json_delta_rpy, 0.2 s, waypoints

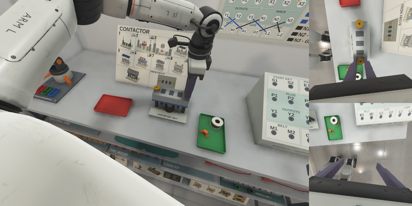R 350 -267 254, 0 0 -100, 0 -100 0, 128. L 544 110 147, 0 0 -100, 94 34 0, 25. Base. Head 29 49. Camera 138 38 532, 57 32 -76, 49 -87 0

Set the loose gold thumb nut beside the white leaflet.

{"right": {"position": {"x": 0.0, "y": 0.0, "z": 0.1}}, "left": {"position": {"x": 0.0, "y": -0.2, "z": 0.4}, "rotation": {"roll": -0.1, "pitch": 0.0, "yaw": 1.0}, "grip": 0.00}, "base": {"forward": -0.2, "left": 0.0, "turn_left": 0.0}, "head": {"pan": -0.1, "tilt": 0.0}}
